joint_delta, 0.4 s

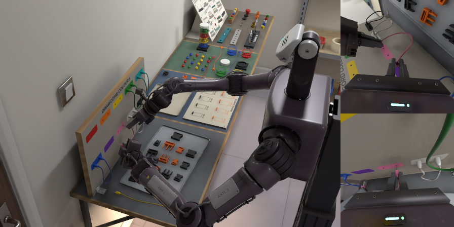R joints 52 26 -50 77 -46 -44 100, 706 -95 145, 65 18 -74, -1 -97 -24, 9. L joints 45 34 -59 80 -21 -4 -67, 675 30 135, 63 -67 -40, 12 59 -80, 10. Torso joints 767. Base. Camera 77 1091 1276, 27 -73 -63, -94 -35 0

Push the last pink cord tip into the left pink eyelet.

R500501501500500501499491 L501499500501500498501490
